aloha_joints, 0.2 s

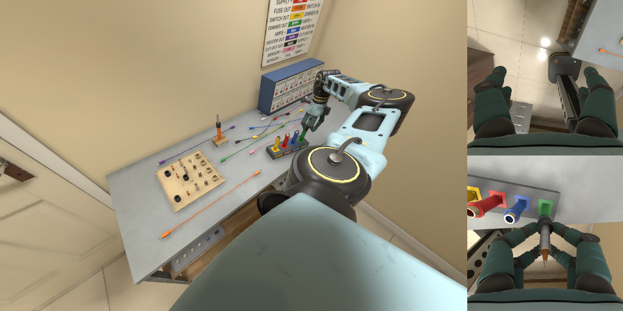R joints 85 105 -100 55 -84 84 -123, 174 -752 134, -10 3 -99, -30 -95 0, 16, tips 19 -16 129, 19 16 130, -19 5 127, -19 -5 127. L joints 136 66 -115 117 -67 98 -41, 391 268 328, 0 0 -100, 0 -100 0, 112, tips 19 66 131, 19 -66 131, -19 -66 131, -19 66 131. Torso joints 721. Base. Head -52 50. Camera 100 -63 617, 40 -51 -76, -78 -62 0
[2.368, 1.161, -2.006, 2.047, -1.163, 1.707, -0.723, 1.00, 0.019, 0.066, 0.131, 0.019, -0.066, 0.131, -0.019, -0.066, 0.131, -0.019, 0.066, 0.131, 1.483, 1.827, -1.741, 0.957, -1.460, 1.462, -2.142, 0.14, 0.019, -0.016, 0.129, 0.019, 0.016, 0.130, -0.019, 0.005, 0.127, -0.019, -0.005, 0.127, 0.721, 0.000, 0.000, 0.000, -0.901, 0.864]

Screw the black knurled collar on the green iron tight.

[2.367, 1.162, -2.007, 2.049, -1.165, 1.706, -0.723, 1.00, 0.019, 0.066, 0.131, 0.019, -0.066, 0.131, -0.019, -0.066, 0.131, -0.019, 0.066, 0.131, 1.516, 1.820, -1.764, 0.937, -1.416, 1.485, -1.603, 0.01, 0.019, 0.010, 0.115, 0.019, -0.023, 0.104, -0.019, -0.023, 0.105, -0.019, 0.024, 0.105, 0.722, 0.000, 0.000, 0.000, -0.899, 0.865]
